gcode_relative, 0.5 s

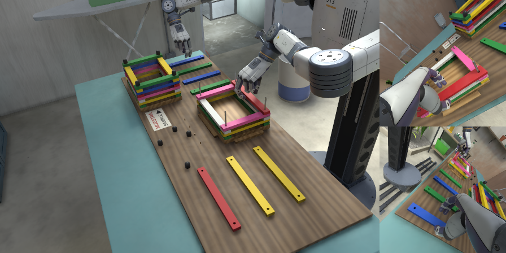R 411 -615 64, 0 0 -100, 10 100 0, 36, tips 15 22 124, 24 73 126, 6 72 125, -10 40 66, -21 39 59. L 409 -104 101, 0 1 -100, -99 12 0, 37, tips 15 -21 124, 23 -72 125, 6 -73 125, -10 -41 63, -22 -40 57. Base. Camera 999 694 756, -31 -72 -63, -88 46 -10

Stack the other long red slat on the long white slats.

T1 G91 G1 X0.0 Y0.0 Z0.0 A0.0 B0.0 C0.0 S36.2
T2 G91 G1 X59.9 Y53.7 Z53.0
T2 M100 (ring) 0.1 -0.5 2.4
T2 M100 (little) 0.5 0.5 1.3
